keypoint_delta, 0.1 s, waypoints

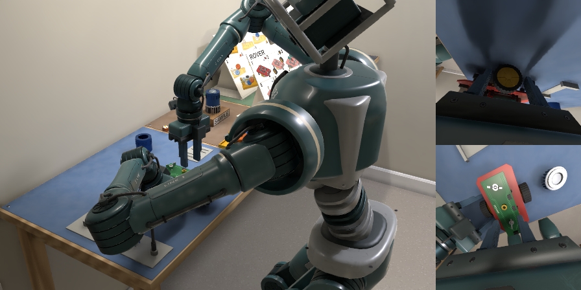R -77 610 1076, -1 100 1, 68 0 74, 38. L -136 712 1033, 29 84 46, -85 1 52, 70. Base. Camera 745, 0 47 88, 100 0 0

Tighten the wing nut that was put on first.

R484498512518500488480500511 L500500500 B501500500
